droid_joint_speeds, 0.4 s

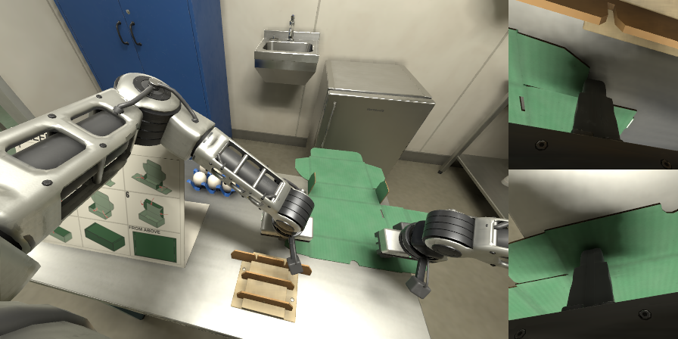R joints 85 53 -122 111 55 -51 68, 416 -237 17, 26 2 -97, -10 100 -1, 0. L joints 86 10 -123 102 61 -64 111, 389 21 19, 26 4 -97, -11 99 1, 0. Torso joints 472. Base. Head 16 45. Camera 116 23 528, 68 19 -70, 27 -96 0

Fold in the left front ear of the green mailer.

[0.00, 0.00, 0.00, 0.00, 0.00, 0.00, 0.00, 1.00, 0.08, 0.01, 0.08, 0.05, 0.09, -0.07, -0.03, 1.00, 0.000, 0.000, 0.000, 0.000, 0.00, 0.00]
